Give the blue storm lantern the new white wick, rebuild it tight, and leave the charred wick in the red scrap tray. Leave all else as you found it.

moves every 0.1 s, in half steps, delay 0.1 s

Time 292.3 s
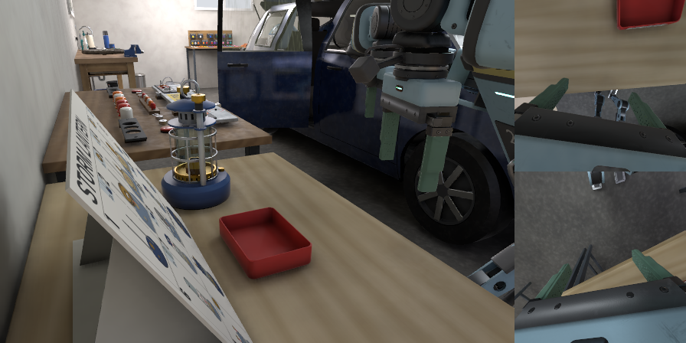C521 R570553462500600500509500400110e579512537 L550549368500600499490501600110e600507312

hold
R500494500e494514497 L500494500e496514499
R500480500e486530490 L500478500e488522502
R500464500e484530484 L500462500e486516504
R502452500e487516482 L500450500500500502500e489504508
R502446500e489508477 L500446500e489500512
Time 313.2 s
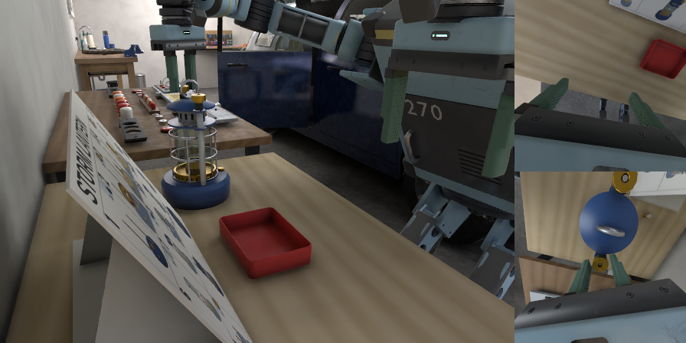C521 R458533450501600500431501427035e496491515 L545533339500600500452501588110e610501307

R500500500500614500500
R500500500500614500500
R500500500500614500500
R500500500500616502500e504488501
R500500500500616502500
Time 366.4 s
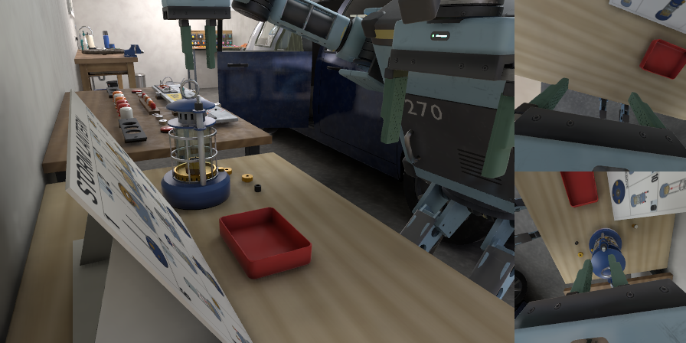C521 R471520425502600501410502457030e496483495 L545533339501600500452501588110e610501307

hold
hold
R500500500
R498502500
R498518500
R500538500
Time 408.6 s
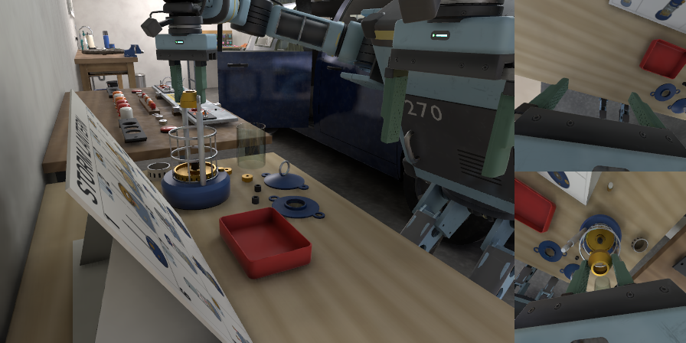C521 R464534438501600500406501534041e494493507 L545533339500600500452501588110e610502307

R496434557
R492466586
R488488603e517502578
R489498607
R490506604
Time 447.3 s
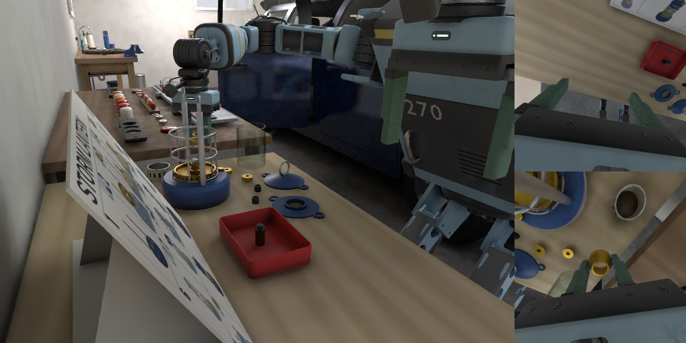C521 R460567477501600500406501534041e502506540 L544533338500600500452501587110e610501307

R500392498e503458494
R500392498
R501394496
R503398479
R504406459
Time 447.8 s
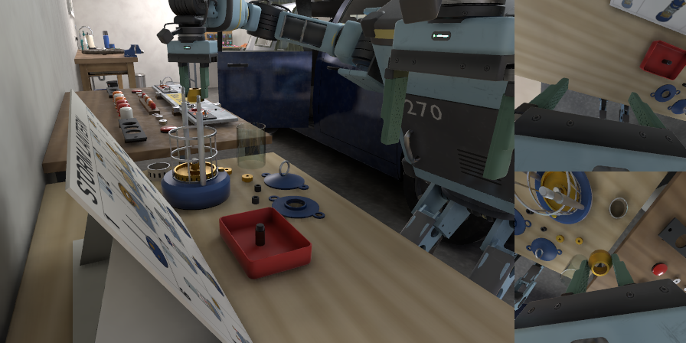C521 R460538476501600500406501534041e503496538 L544533339501600500452501587110e610501307

R507426434
R508448412e482456430
R508474400
R510490396
R510502398
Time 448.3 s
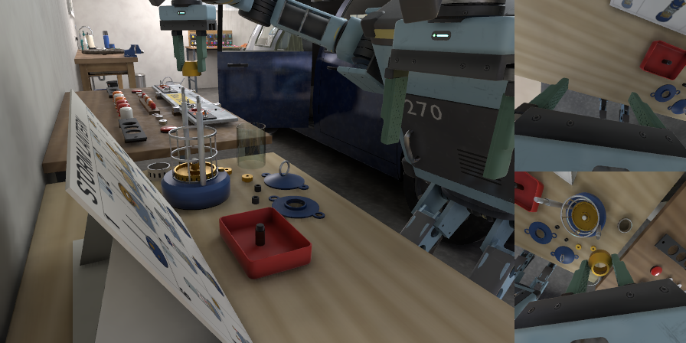C521 R462524455501600501406501533041e499486522 L544533338501600500451501587110e610501307

R509502406
R507512432
R503520461
R500518486
hold
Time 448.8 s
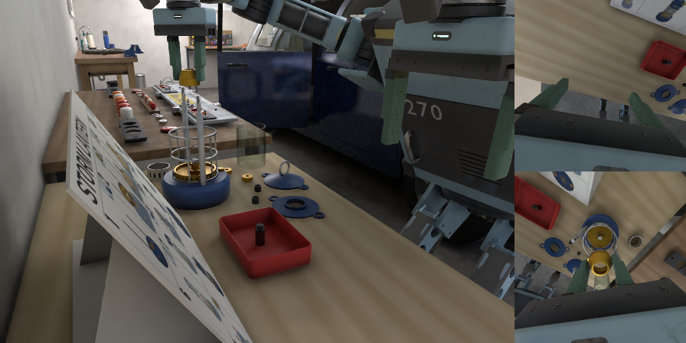C521 R464526437501600501406501533041e495485505 L544533338501600500452501587110e610501307

hold
hold
R500510500
R500526500
R500552500e495518509
R500572500e493524509
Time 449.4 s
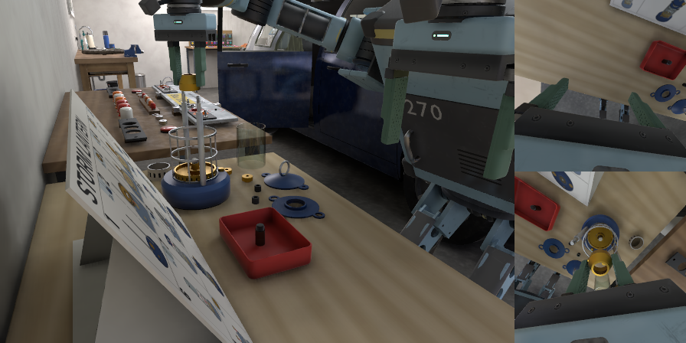C521 R464529437501600501406501533041e495486505 L544533338500600500452501587110e610501307

R498584500e491532507
R498588500e491536507
R500586500e493532507
R500580500e492532503
R500560500
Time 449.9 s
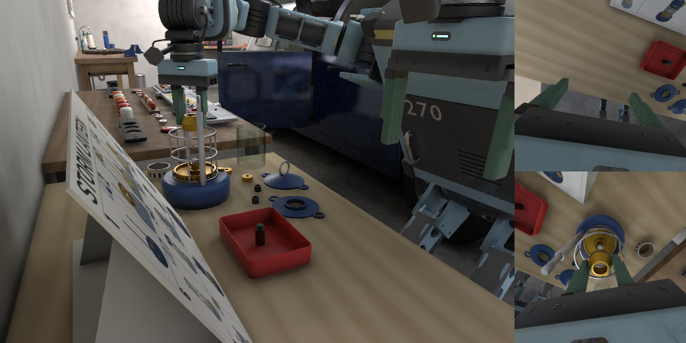C521 R464551437501600501406501534041e493494507 L544533338501600500451501587110e610501307

R500538500
R500518500
hold
hold
hold
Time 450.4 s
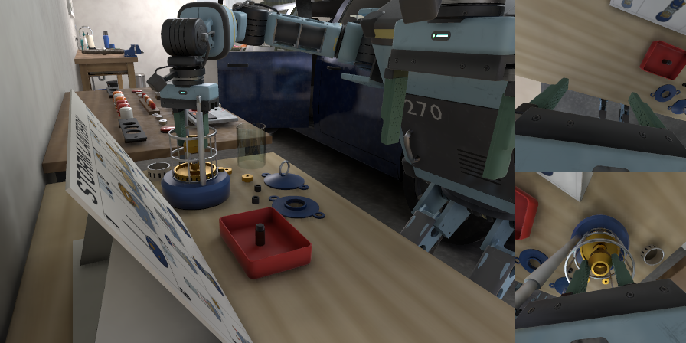C521 R464560437501600501406501534041e492498507 L544533338501600500452501587110e610501307

hold
R500512500
R502526500
R502542500
R500548500
R500540500
R498522498
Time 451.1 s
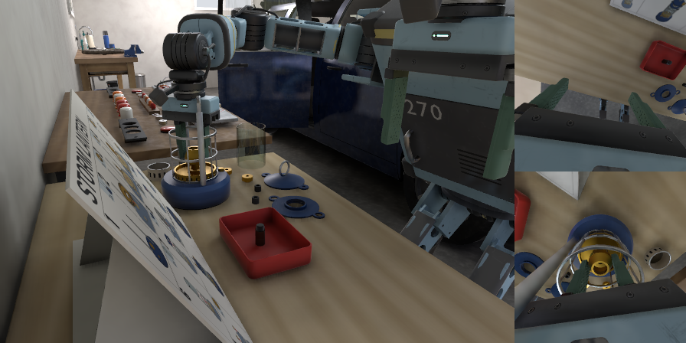C521 R464568437501600501406501534041e491502507 L544533338501600500452501587110e610501307

R500508498
hold
R502502500
R502502502
hold
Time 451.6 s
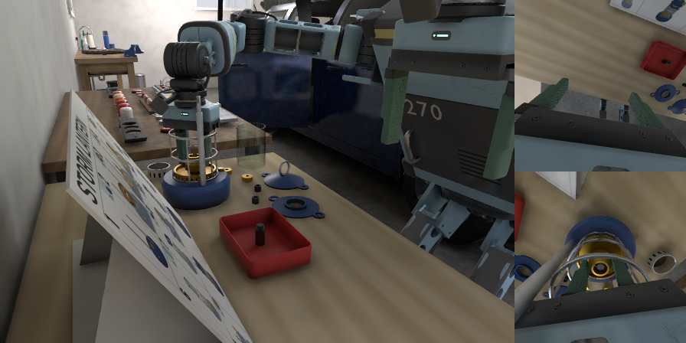C521 R464571437501600501406501534041e491503507 L544533338500600500452501587110e610501307

R498502502
R498502500
hold
R500502498
R500504500
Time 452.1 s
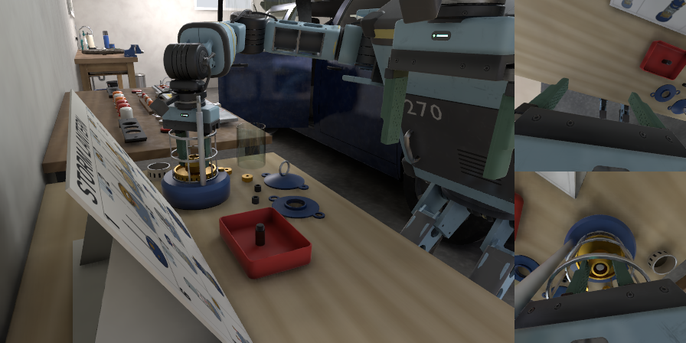C521 R464572437501600501406501534041e491504507 L544533338501600500451501587110e610501307

R502508500
R502510500
R500506500
hold
hold
R500502500500500500511
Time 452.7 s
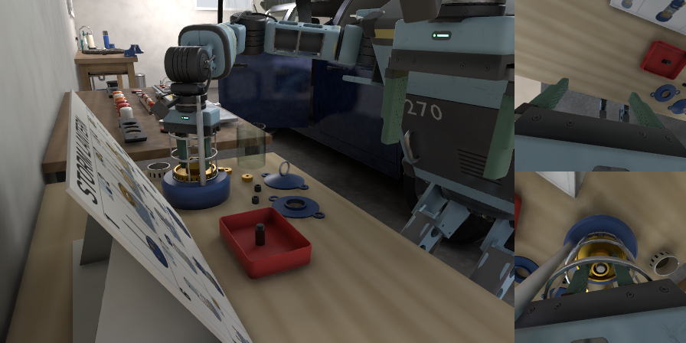C521 R464573437501600501406501534041e491504507 L544533338500600500452501587110e610501307

R500500500
hold
R500496500
R500484500
R500468500
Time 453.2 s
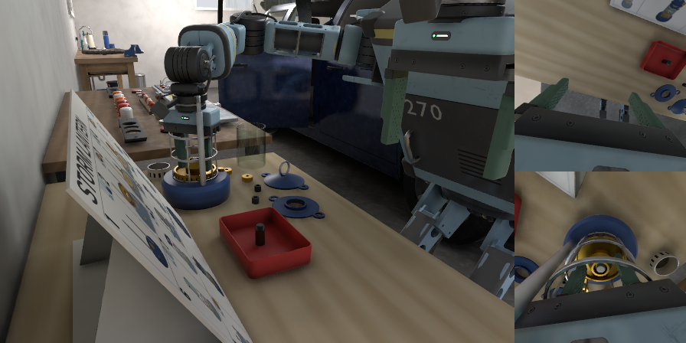C521 R464573437501600501406501534052e491504507 L544533338501600500452501587110e610501307

R500442500
R500420500e506462501
R500408500e508454499
R500406500500500500540
R500402500500500500540
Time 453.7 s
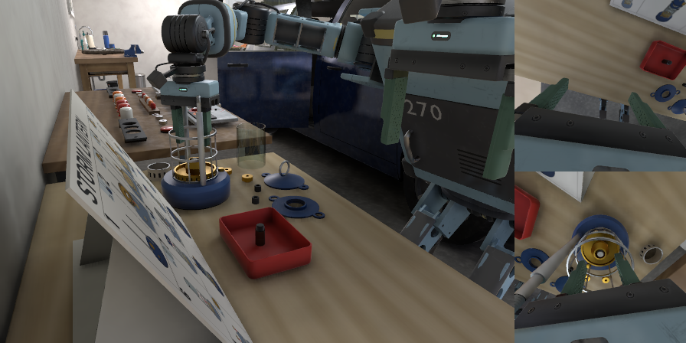C521 R464556437501600501406501533052e492497508 L544533338501600500451501587110e610501307

R502398502500500500540
R507398509500500500528
R513406522
R529434550e519472546
R543466575e523488578
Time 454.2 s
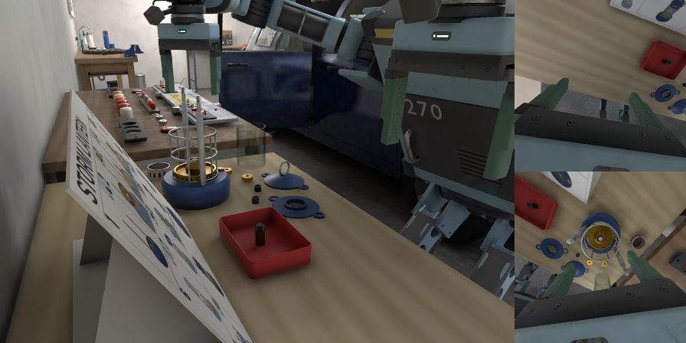C521 R465530439500600500406500533094e495487509 L544533338501600500452501587110e610501307

R551488590e527502593
R553498592
R555500591
R555500591
R555502593
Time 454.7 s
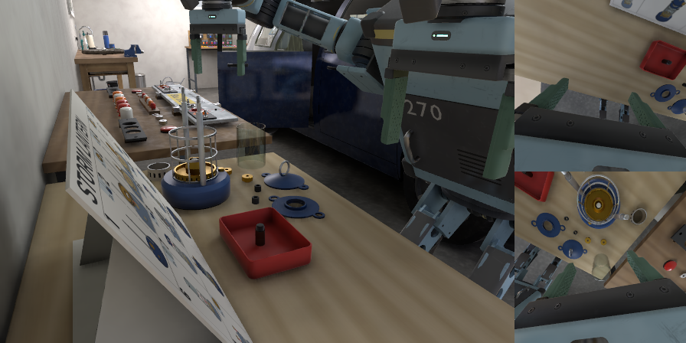C521 R479525462500600500406500533094e503487532 L544533338500600500452501587110e610501307

R553504592
R550516586
R545536578
R530566552
R514592524
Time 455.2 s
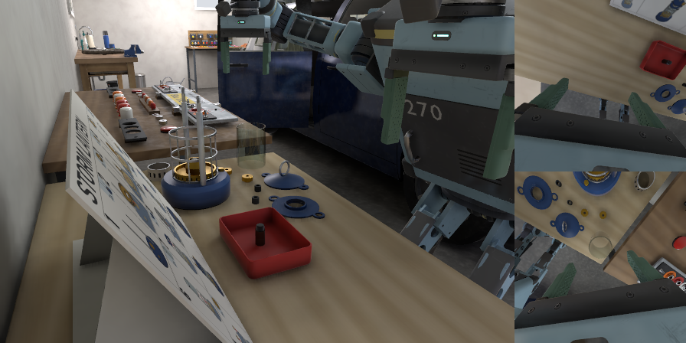C521 R492529485500600500406500533094e515499554 L544533338500600500451500587110e610501307

R505604507502500498500
R500602502
R500580500
R500554500
R500526500
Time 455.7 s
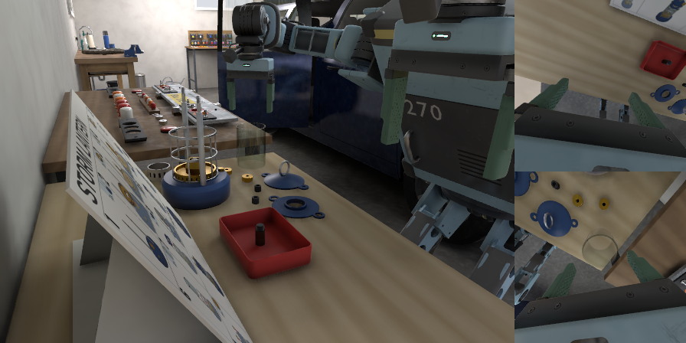C521 R494553488501600501406501533094e519508559 L544533338501600500451501587110e610501307

hold
hold
hold
hold
R500518500
R500536500
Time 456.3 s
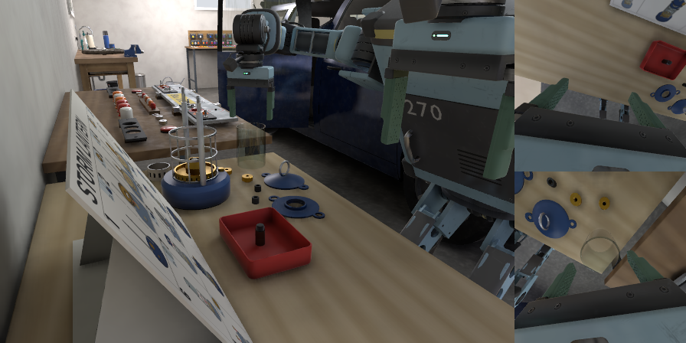C521 R494557488501600501406501534094e519509560 L544533338500600500452501587110e610501307

R500542500
R500534500
R500518500
hold
R500500500
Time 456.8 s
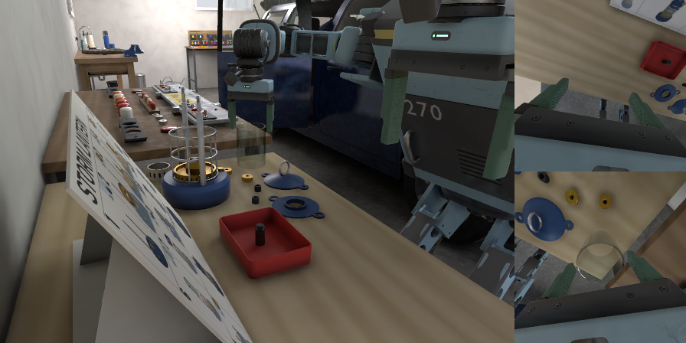C521 R494565488501600501406501534094e519511560 L544533338501600500452501587110e610501307

R500500500500500500497
hold
R498500500500500500497
hold
R500500500500500500497
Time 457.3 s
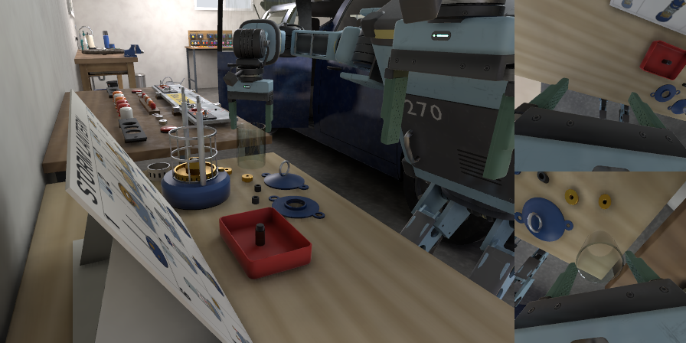C521 R494565488501600501406501534088e519511560 L544533338500600500452501587110e610501307

hold
R500500500500500500497
hold
R500500500500500500497
hold
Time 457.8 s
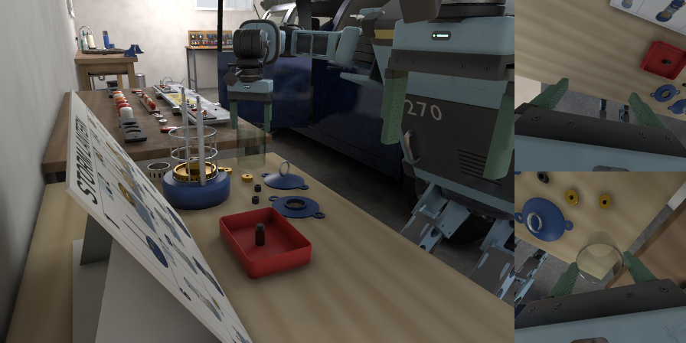C521 R494565488501600501406501534080e519511560 L544533338500600500452501587110e610501307

R500500500500500500497
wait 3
R500488500
R500472500
R500442500
R500416500
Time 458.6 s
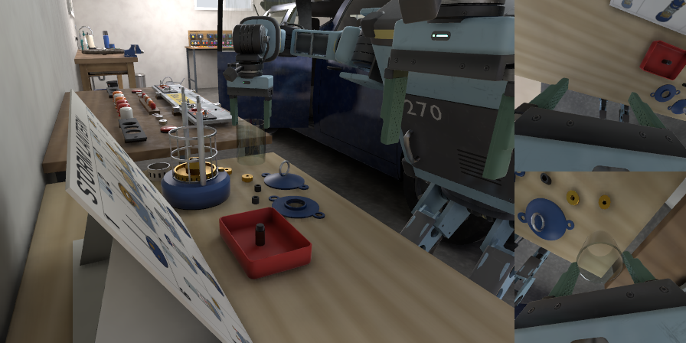C521 R494561488501600501406501534080e519510560 L544533338501600500452501587110e610501307

R502400498
R499398496e490466487
R496400486
R492404475
R487416453
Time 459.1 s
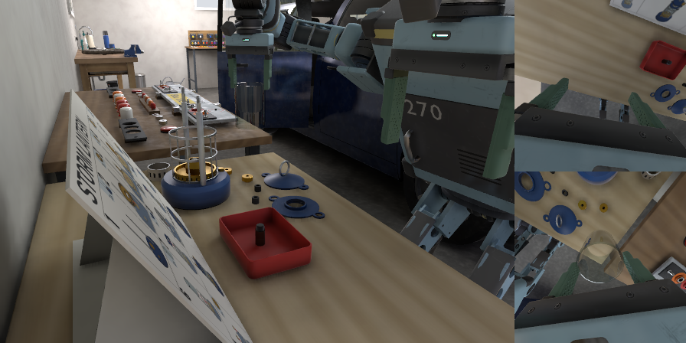C521 R494535486501600501406501533080e517503557 L544533339500600500451501587110e610501307

R481432434
R474456417
R471474407e459452421
R470490403
R470496403
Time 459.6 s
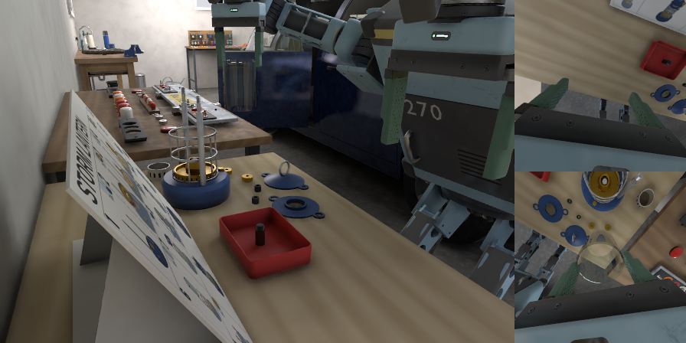C521 R487521466501600501406501533080e505490539 L544533338501600500452501587110e610501307

R471502407
R474504417
R482512442
R490520469
R496516488
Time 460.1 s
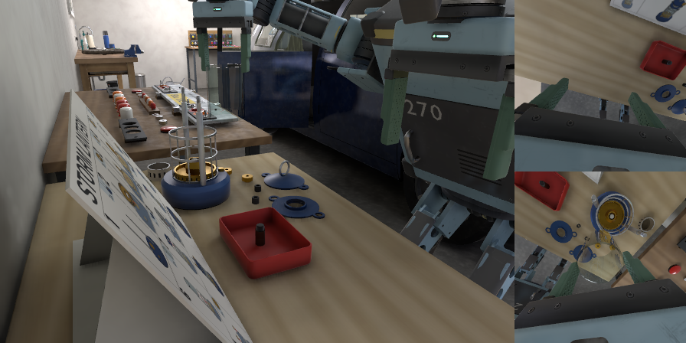C521 R481523446501600501406501533080e498485519 L544533338501600500452501587110e610501307

hold
hold
hold
R485500494
R468500486e498494482
R448502477
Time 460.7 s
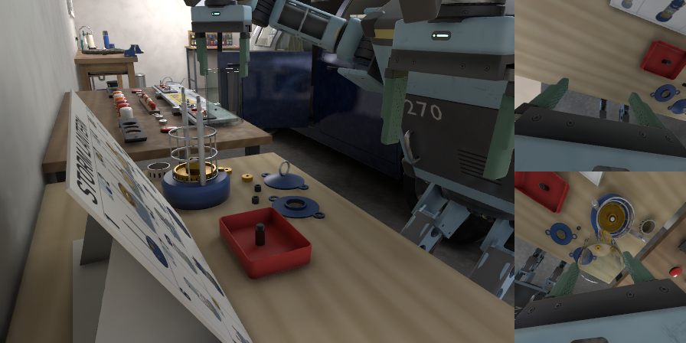C521 R480524445501600501406501533080e497486517 L544533339500600500452501587110e610501307

R438500472
R438502472
R446504475
R468526486
R489550495
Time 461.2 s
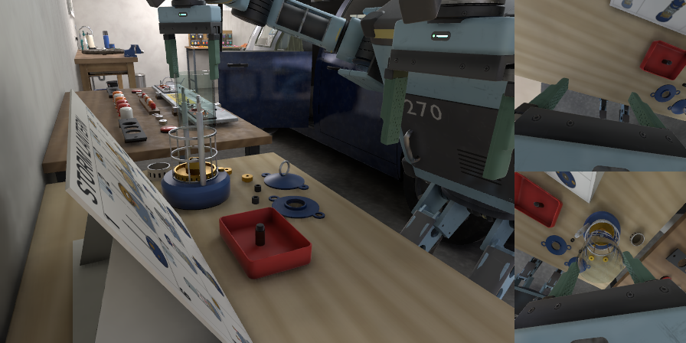C521 R465525438501600501406501533080e495486506 L544533338501600500451501587110e610501307

R500574500
R500584502e494528513
R500572500e495524511
R502546500
R502520500
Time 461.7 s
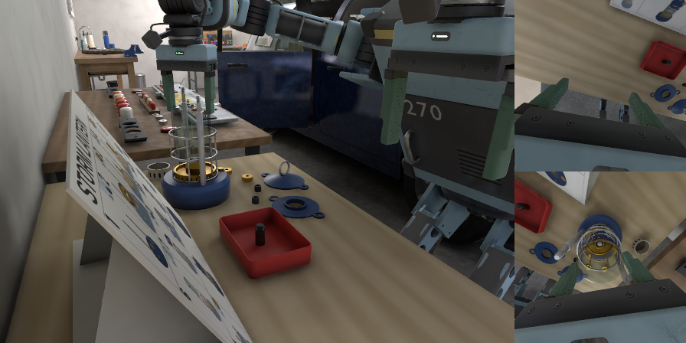C521 R464543437501600501406501534080e493493507 L544533338501600500452501587110e610501307

R500506502
hold
hold
R500500498
R502502498
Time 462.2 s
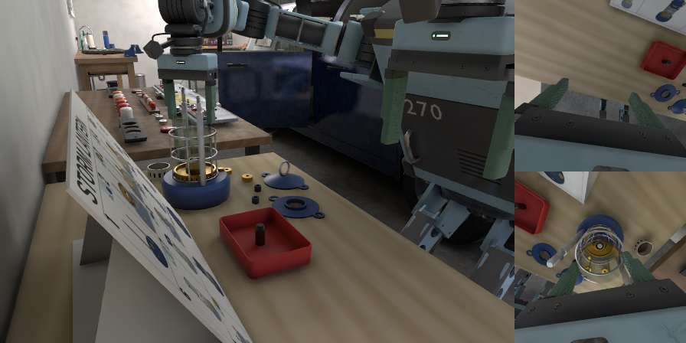C521 R464546437501600501406501533080e493494508 L544533338501600500452501587110e610501307

R502510498
R500518500
R500522502
R500518500
hold
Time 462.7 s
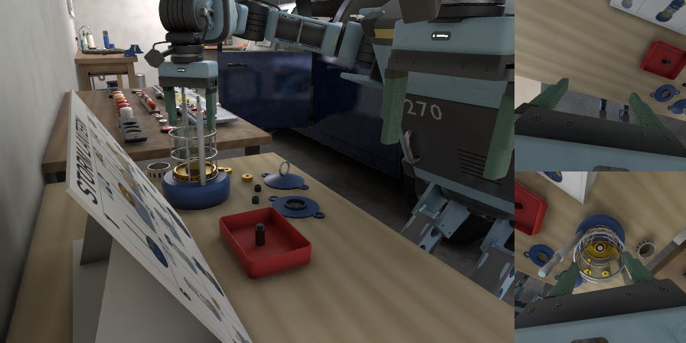C521 R464550437501600501406501534080e492496507 L544533338501600500452501587110e610501307

R500502500
hold
hold
R500502500500500500514
R500500500
hold
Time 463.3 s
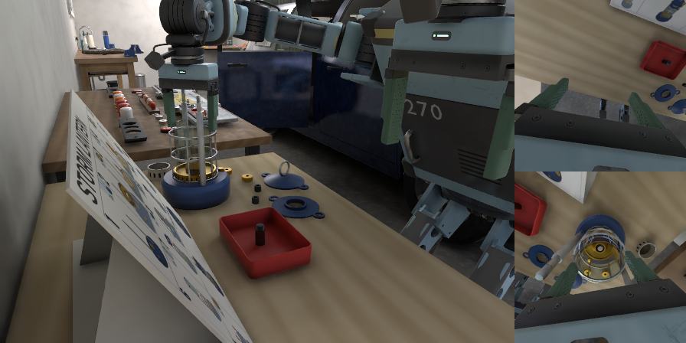C521 R464551437501600501406501534093e492496507 L544533338500600500451501587110e610501307

R500494500
R500478500
R504462499500502500497
R523460493500504500500
R547470487500508500497
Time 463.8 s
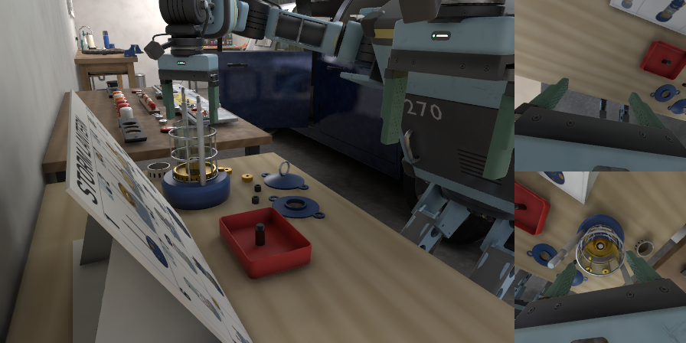C521 R465545437501600501406501535091e493495507 L544533338501600500452501587110e610501307

R576482477500510500500
R597492472500512500497e506480501
R609500471500512500500
R609502471500512500497
R609510469500514498500
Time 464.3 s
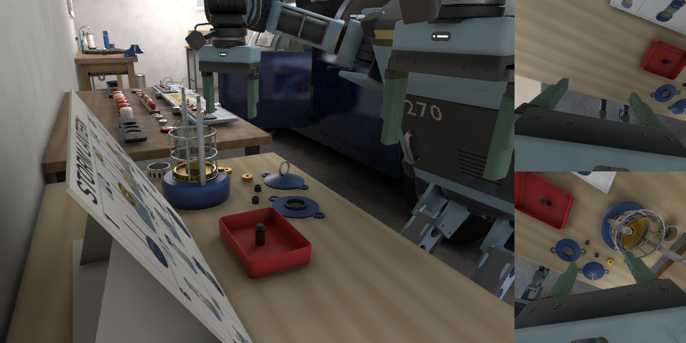C521 R488542431500600501410500544082e494490507 L544533338501600500451501587110e610501307

R605520469500514498497
R597542472500516498500
R585562476500518498497e496504460
R566584483500516500500
R545596488500516500497
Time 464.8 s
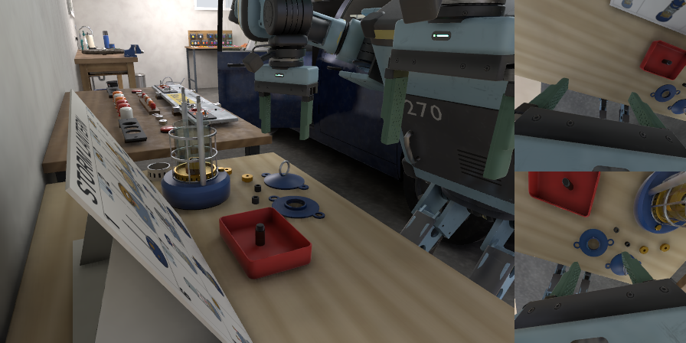C521 R513553424501600501417500556076e493489498 L544533338501600500452501587110e610501307

R525606492498514498500
R510606499498512498497
R502586502500510500500e492540485
R500560500500508500497
R500530498
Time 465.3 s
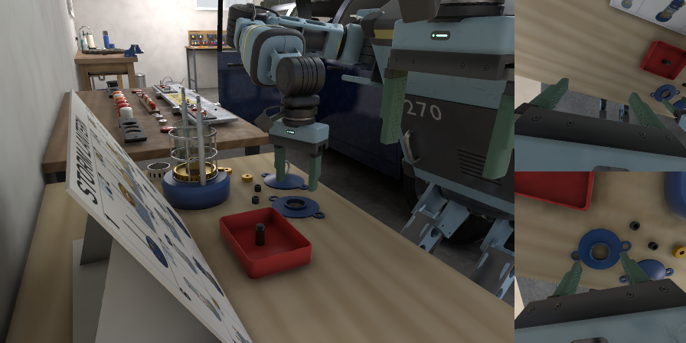C521 R518578423501600501424500565067e491501491 L544533339500600500452501587110e610501307

R500510500500500500497
hold
R500498500500500500496
hold
R500500500
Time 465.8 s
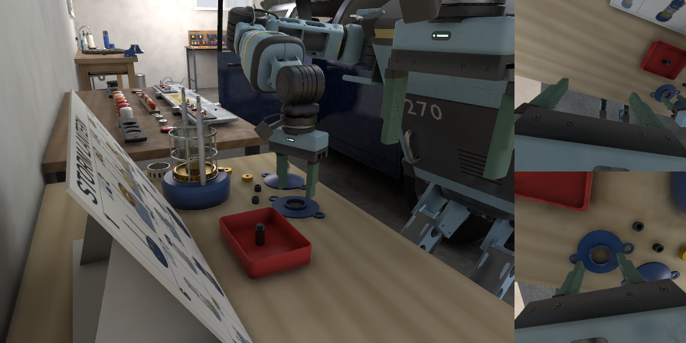C521 R518580422501600501425501566060e491502490 L544533338500600500452501587110e610501307

R500510502
R500526502500502500500
R500534502
R500532500
R500524500
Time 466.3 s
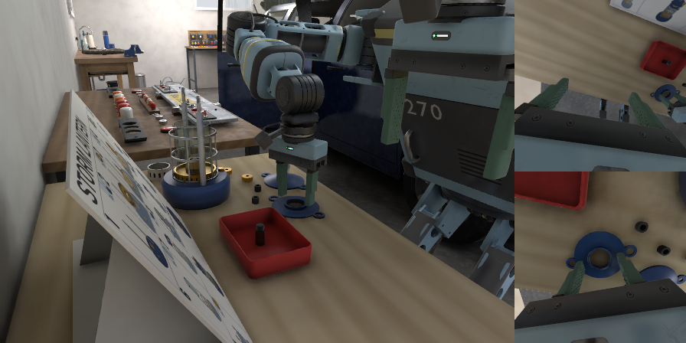C521 R518585423501600501426501567060e490505490 L544533338501600500451501587110e610501307

hold
hold
hold
R500500500500500500460
R500500500500500500460
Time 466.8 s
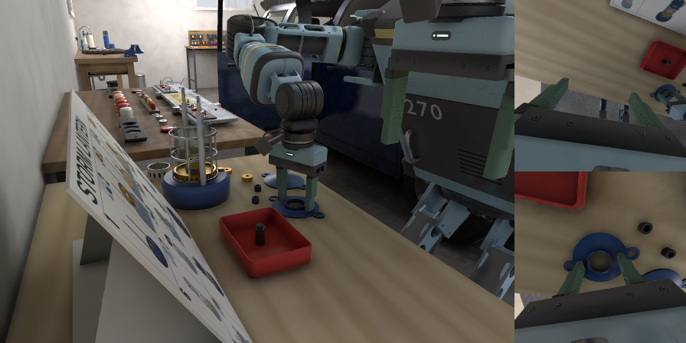C521 R518588423501600501426501567059e490507489 L544533338500600500452501587110e610501307

R500500500500500500460
R500500500500500500490
R500500500500500500490
R500500500500500500490
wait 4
R500488500
R500472500
R500440500500504500500
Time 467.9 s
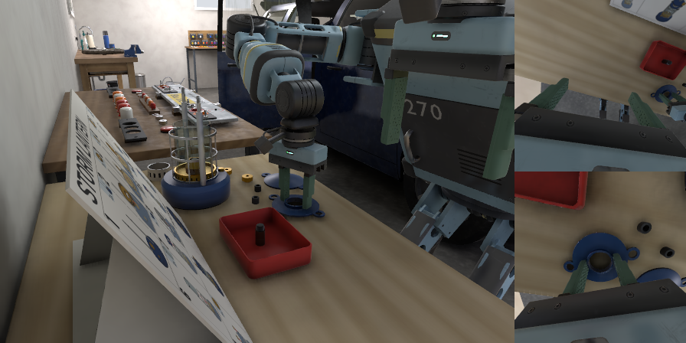C521 R518586423501600501426501567047e490507489 L544533338501600500452501587110e610501307

R500412500500508500500e506446513 Le502500500
R500396500500510500500e510438515
R500392498500510500500e512440514
R502394500500510500500e514444514
R500390500500512500500
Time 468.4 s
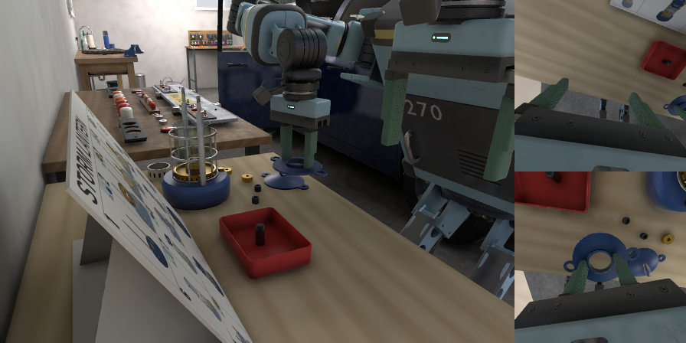C521 R518562423501600500431501572047e492494493 L544533338501600500451501587110e610502307

R498394500502512500500
R492394501502512500500
R479398507500512500500
R462404515500512500500
R441420522500514500500e513476533
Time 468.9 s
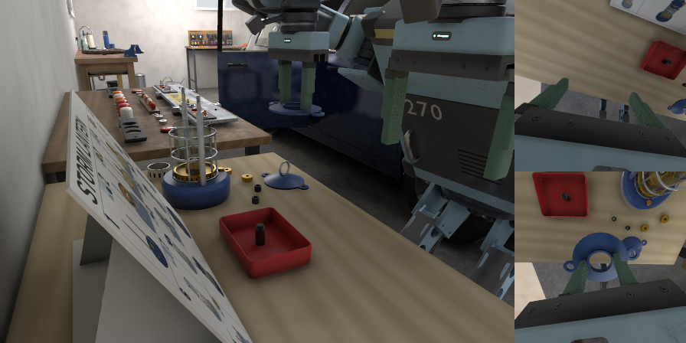C521 R515534424501600500439500579047e496481497 L544533338500600500452501587110e610501307

R423438529500514500500e509486537
R410462533500514500500e503502536
R402480536502512500500e498512531
R398494538502510502500e498514527
R398498536500510502500e497514523
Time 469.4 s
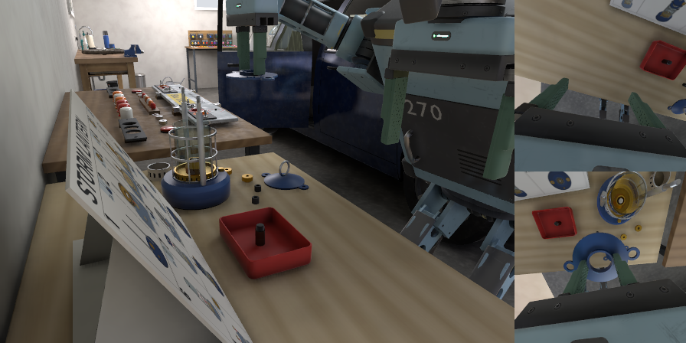C521 R493521432502600501449500586047e498479506 L544533338500600500452501587110e610502307

R402502536500510502500e496514515
R412502533500510502500
R439512523500508502500
R465520513500506500500
R486516504
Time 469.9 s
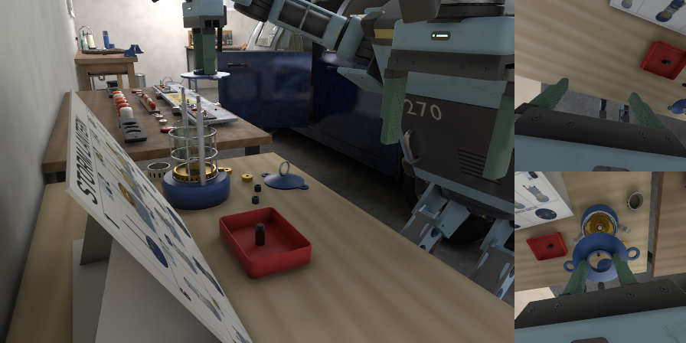C521 R471523440501600500456500590047e497483510 L544533338501600500452501587110e610501307

R496506501
R500500500500500502500
hold
R500498498
R491502495
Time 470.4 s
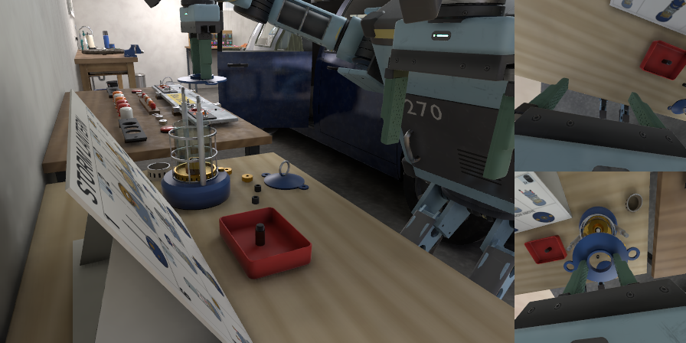C521 R470525440501600501457500590047e496484510 L544533338501600500451501587110e610501307

R482508490
R474514487
R470522486
R479544491
R492562497
